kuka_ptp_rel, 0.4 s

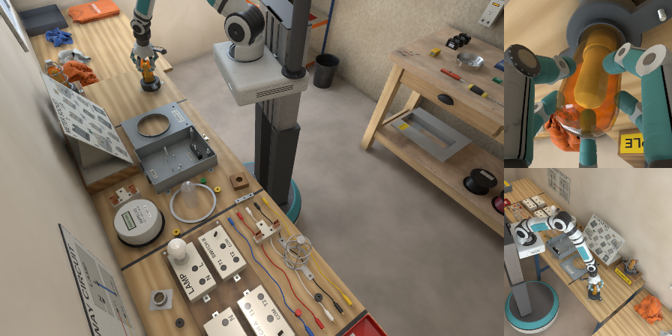R joints 49 49 100 -16 15 -48, 448 -476 1013, 14 -27 -95, 97 25 7, 53, tips 0 -31 146, 34 -10 146, 21 30 146, -21 29 146, -32 -9 146. Torso joints 904. Base. Camera 414 1011 1889, -22 -58 -78, -94 35 0

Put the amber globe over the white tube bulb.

PTP_REL {A1 -0.05, A2 0.13, A3 -0.03, A4 0.09, A5 -0.10, A6 -0.28}
GRIP(57.0)
SET_thumb({thumb_x -1.0, thumb_y -11.7, thumb_z 4.0})
SET_index({index_x 20.1, index_y -8.5, index_z 8.1})
SET_middle({middle_x 14.4, middle_y 18.7, middle_z 8.1})
SET_ring({ring_x -12.9, ring_y 19.3, ring_z 8.4})
SET_little({little_x -15.2, little_y -8.4, little_z 6.0})
